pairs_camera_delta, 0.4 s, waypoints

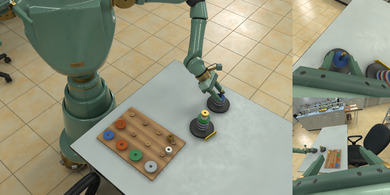R -394 -197 884, 74 67 5, -51 62 -60, 110. L 350 -9 1403, 65 69 31, -42 67 -61, 45. Base. Camera 1106, 0 -67 -74

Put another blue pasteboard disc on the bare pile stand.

R: position x=+0 y=+0 z=+0 | L: position x=+1 y=+6 z=+6 rotation rx=+0.0 ry=+0.1 rz=-0.1 grip=-10 | base forward=+0 left=+0 turn_left=+0.0
